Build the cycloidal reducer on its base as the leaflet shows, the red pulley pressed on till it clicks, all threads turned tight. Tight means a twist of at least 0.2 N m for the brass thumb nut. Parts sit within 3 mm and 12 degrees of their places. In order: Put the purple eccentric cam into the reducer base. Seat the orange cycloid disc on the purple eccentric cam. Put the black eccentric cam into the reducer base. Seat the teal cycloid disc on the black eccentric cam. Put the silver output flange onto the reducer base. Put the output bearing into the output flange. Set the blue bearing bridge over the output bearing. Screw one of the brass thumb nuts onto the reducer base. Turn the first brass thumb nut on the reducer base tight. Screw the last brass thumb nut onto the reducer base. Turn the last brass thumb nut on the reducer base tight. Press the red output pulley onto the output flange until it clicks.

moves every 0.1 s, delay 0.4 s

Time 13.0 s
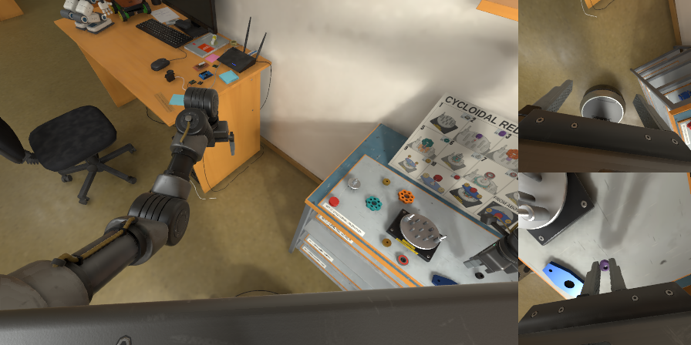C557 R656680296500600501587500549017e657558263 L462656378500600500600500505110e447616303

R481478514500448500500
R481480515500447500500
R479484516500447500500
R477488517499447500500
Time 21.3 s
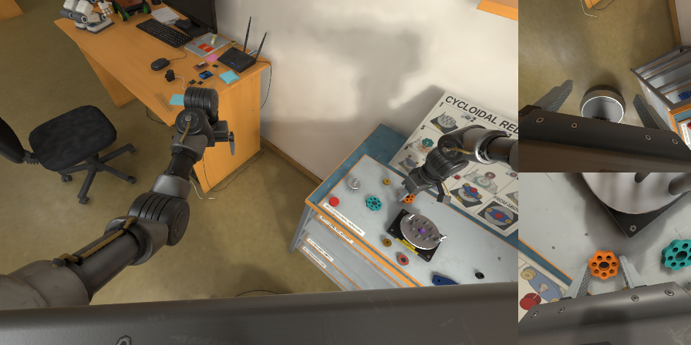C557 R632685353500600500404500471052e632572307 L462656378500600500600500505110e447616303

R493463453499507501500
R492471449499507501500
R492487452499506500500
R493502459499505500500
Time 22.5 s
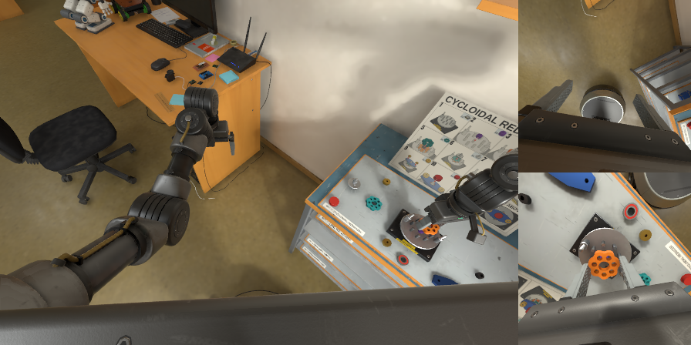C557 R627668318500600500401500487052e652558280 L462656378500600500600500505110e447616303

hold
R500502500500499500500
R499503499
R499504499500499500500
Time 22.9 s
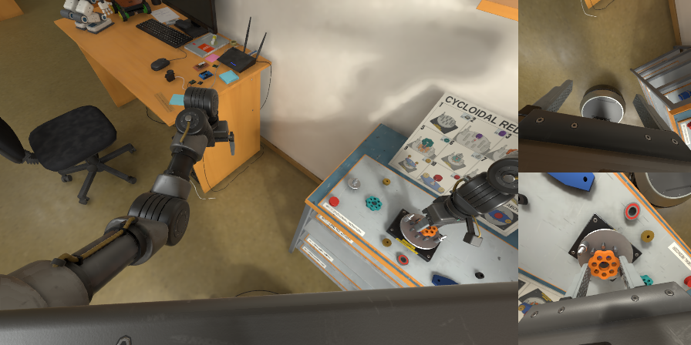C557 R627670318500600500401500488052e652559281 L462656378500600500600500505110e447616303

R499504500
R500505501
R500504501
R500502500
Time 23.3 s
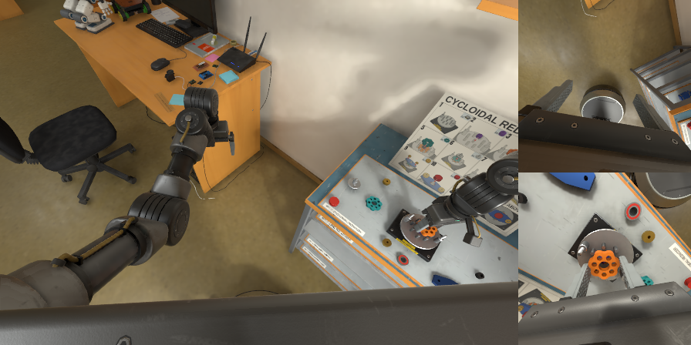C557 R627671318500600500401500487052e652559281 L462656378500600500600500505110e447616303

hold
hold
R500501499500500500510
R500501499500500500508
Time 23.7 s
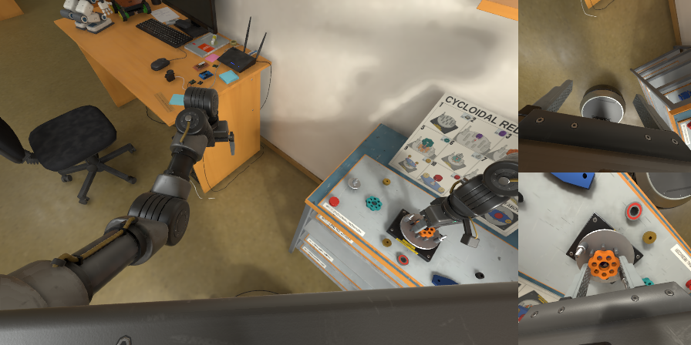C557 R627673318500600500401500487052e651560282 L462656378500600500600500505110e447616303

hold
hold
hold
hold
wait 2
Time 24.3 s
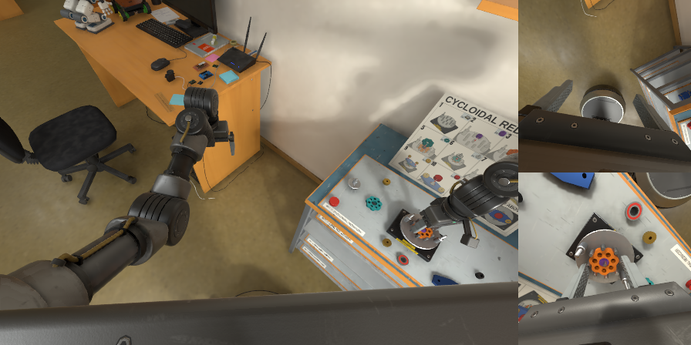C557 R627673318500600500401500487060e651560282 L462656378500600500600500505110e447616303

R500494500
R501487500500500500478
R502478500
R503474497
R511477490
R521485482
R533495472
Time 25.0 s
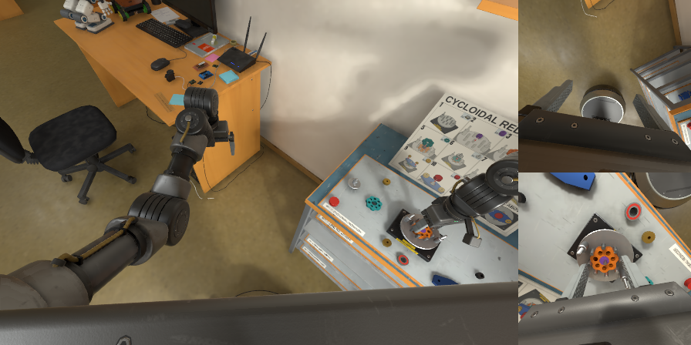C557 R627669318500600500401500486053e652558279 L462656378500600500600500505110e447616303

R542503465
R545511463
R544518463
R541524465
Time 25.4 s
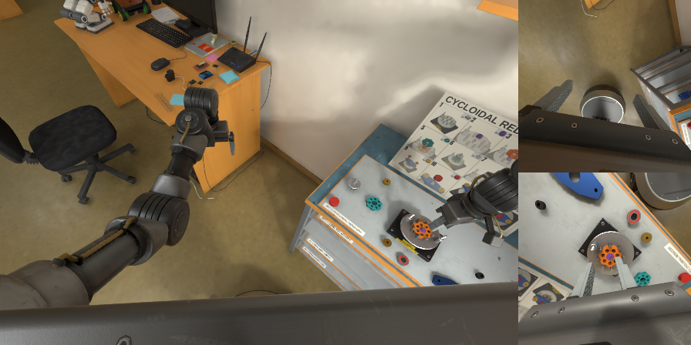C557 R632661314500600500401500486038e656555272 L462656378500600500600500505110e448616303

R540527467
R533527474
R524525481
R513519489
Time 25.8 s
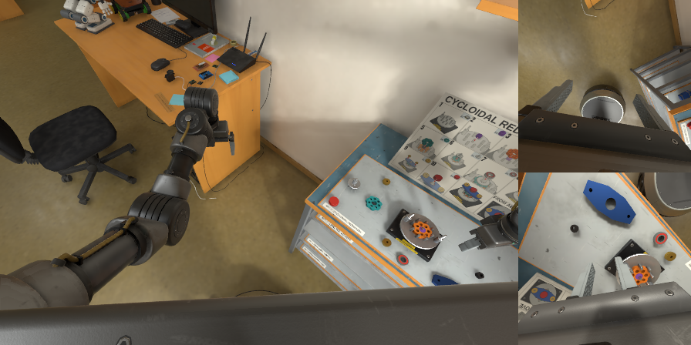C557 R649665300500600500401500486038e658553257 L462656378500600500600500505110e447616303

R505512496
R500506499
hold
hold
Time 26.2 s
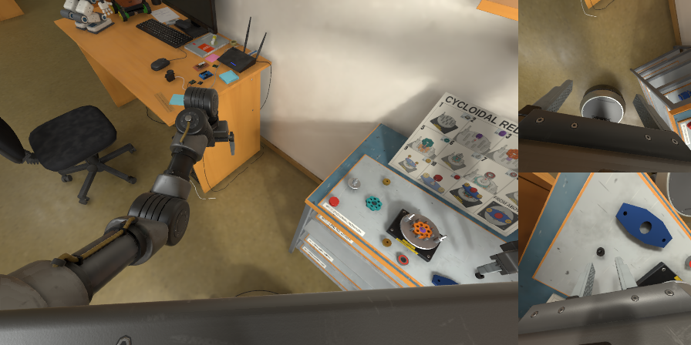C557 R663677289500600500401500486038e659554255 L462656378500600500600500505110e447616303

hold
R500507500
R499515500
R499518500
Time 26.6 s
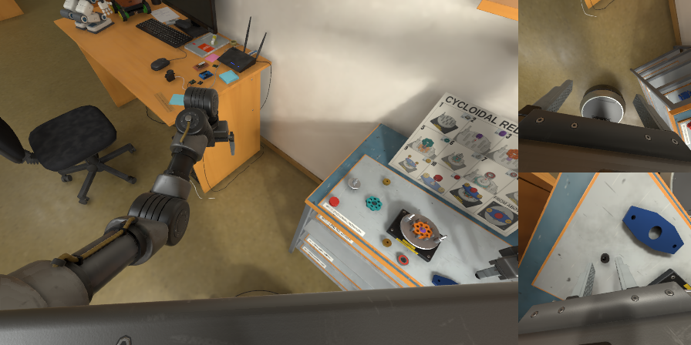C557 R664680287500600500401500486038e658556257 L462656378500600500600500505110e447616303

R499515500
R500509499
hold
hold
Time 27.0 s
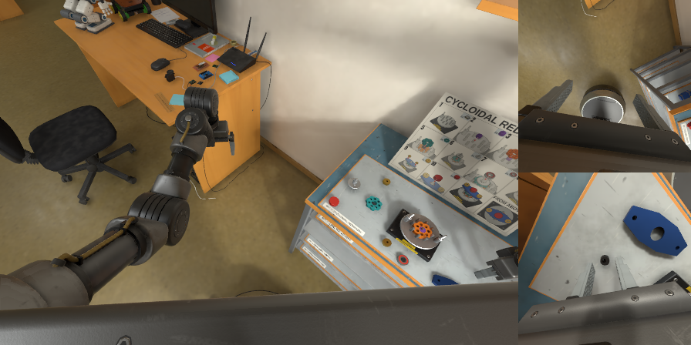C557 R664683287500600500401500486038e658557260 L462656378500600500600500505110e447616303

R499499500500500500462
hold
hold
hold
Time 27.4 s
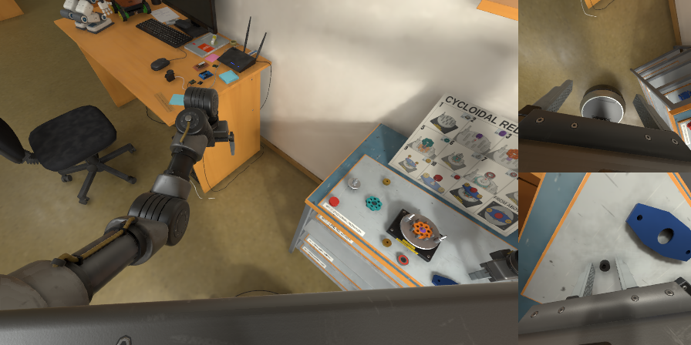C557 R664687287500600500401500487038e657560262 L462656378500600500600500505110e447616303

hold
hold
hold
hold
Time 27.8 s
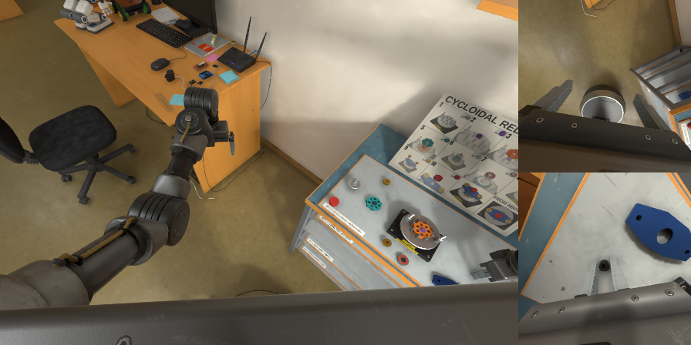C557 R664687287500600500401500487017e657560262 L462656378500600500600500505110e447616303

R500492501
R497483503
R487473510500501500500
R476465520500502500500
R466461528500503500500
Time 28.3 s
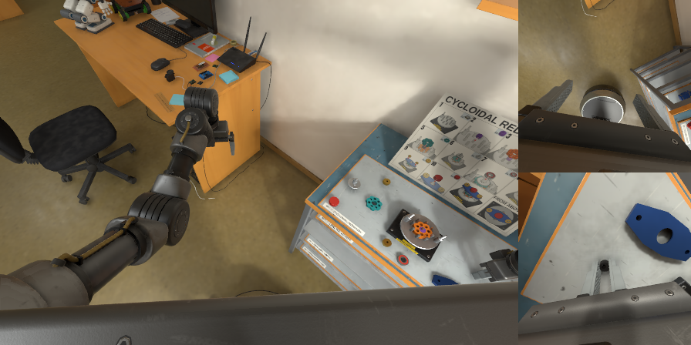C557 R664687287500600500401500486017e657560262 L462656378500600500600500505110e447616303

R461462533499503500500
R457466536499503500500
R455470538499503500500
R454483539500503500500
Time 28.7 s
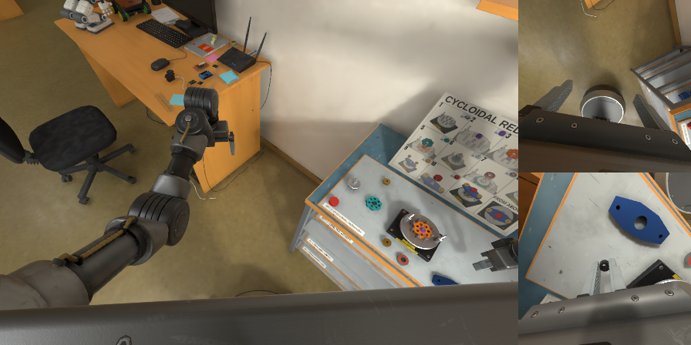C557 R657675293500600501401500488017e658555257 L462656378500600500600500505110e447616303

R455497537500503500500
R464514529499503500500
R476524520
R488523510500501501500
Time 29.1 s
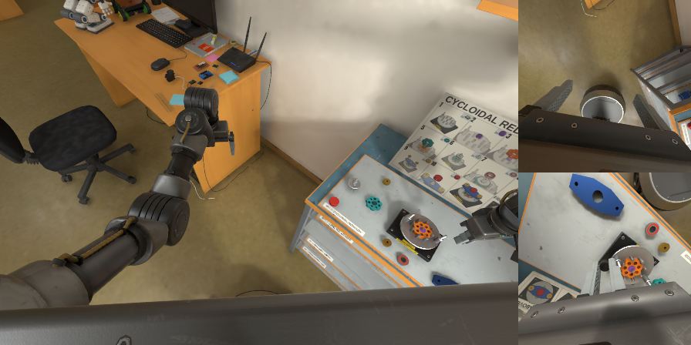C557 R640661308500600500400500493017e658554261 L462656378500600500600500505110e447616303

R496516503
R499507499
R500502499
hold
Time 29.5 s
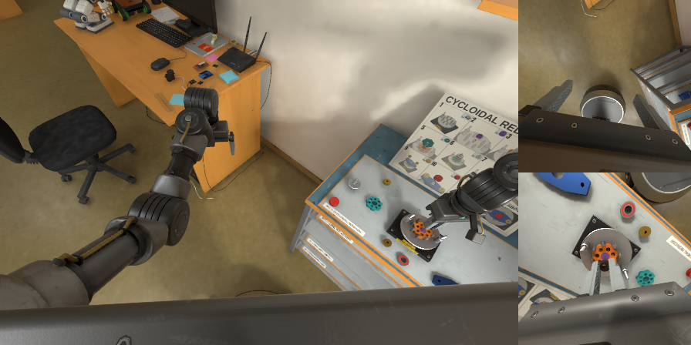C557 R627668318500600499400500496017e653559278 L462656378500600500600500505110e447616303

hold
R500501500500504500500
R500503500500507499500
R500504500
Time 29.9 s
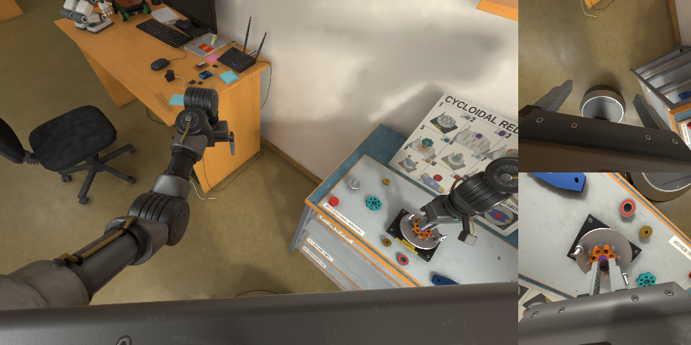C557 R626671319500600500400500496017e652561280 L462656378500600500600500505110e447616303

R500504500500502500500
R500504500
R500504500
hold
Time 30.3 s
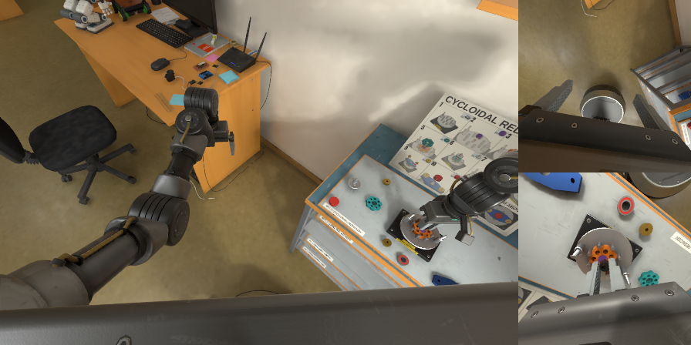C557 R626671319500600500400500502017e651562280 L462656378500600500600500505110e447616303

hold
hold
R500501500
R500503500
